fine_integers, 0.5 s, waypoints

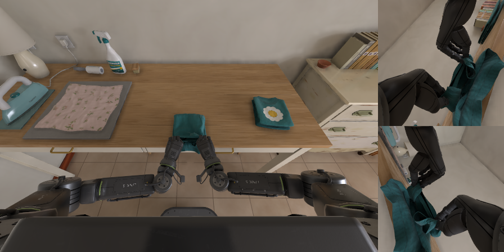R 439 -55 851, 84 2 -55, 48 45 75, 0, tips 11 34 104, 19 42 106, 3 43 106, -11 38 103, -23 40 92. L 437 49 851, 84 2 -54, -50 42 -76, 0, tips 12 -29 104, 18 -41 105, 3 -41 107, -10 -38 103, -24 -40 92. Base. Head 0 54. Camera 125 0 1403, 58 0 -81, 0 -100 0
43939,-5471,85110,11576,18983,6534,0,1116,3423,10368,1864,4203,10551,274,4265,10624,-1067,3847,10263,-2344,3975,9196,43734,4886,85091,-11994,18575,-6338,0,1249,-2893,10407,1802,-4119,10522,283,-4076,10656,-1027,-3813,10262,-2357,-3994,9203,0,0,0,-15,9495

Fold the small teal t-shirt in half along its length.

43417,-5560,83945,11354,18626,6730,0,1803,6761,8332,1525,2163,9455,425,3136,9937,-1066,3840,10262,-2326,4000,9195,43272,4972,83903,-11705,18407,-6451,0,1756,-6439,8426,1437,-1975,9370,512,-2818,9913,-1026,-3806,10261,-2313,-4031,9199,7,1,0,-20,9494
